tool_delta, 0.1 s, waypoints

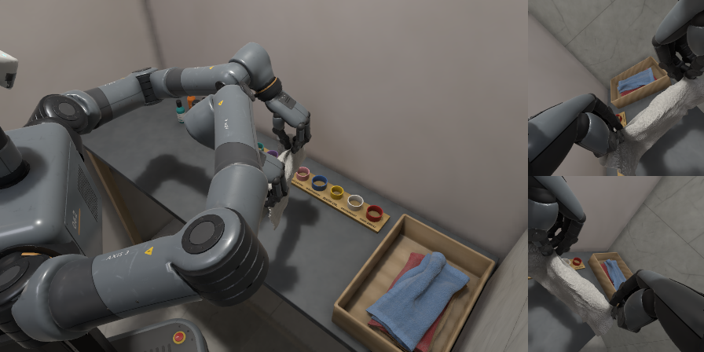R -21 652 574, -1 100 -1, 97 1 -23, 0, tips 15 47 120, 25 59 124, 6 59 124, -13 54 121. L 37 653 730, -2 100 1, -92 -2 39, 0, tips 19 -43 122, 25 -60 125, 6 -57 124, -13 -52 121. Base. Camera 933, -3 72 69, 100 4 0

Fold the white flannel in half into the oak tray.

R500500500500500499500t508528482i498478489m500488495r500502500 L500500500500500499500t504466479i498527487m500510495r500500500 B500500386
